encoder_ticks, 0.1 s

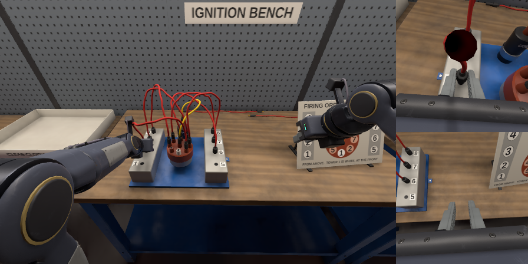R joints -15 -12 -5 94 -27 66 6, 426 -300 1136, 58 -2 -81, 2 -100 4, 23. L joints -60 26 -67 109 20 8 -18, 572 231 982, 77 6 -63, 7 -100 -1, 20. Torso joints 404. Base. Camera 59 0 1433, 80 1 -60, 1 -100 0
1878,1910,1996,3122,1741,2794,2114,23,1364,2340,1281,3289,2277,2141,1844,20,404,0,0,2048

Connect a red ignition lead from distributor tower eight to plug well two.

1877,1910,1996,3122,1741,2794,2114,23,1453,2281,1379,3283,2261,2154,1771,0,404,0,0,2048
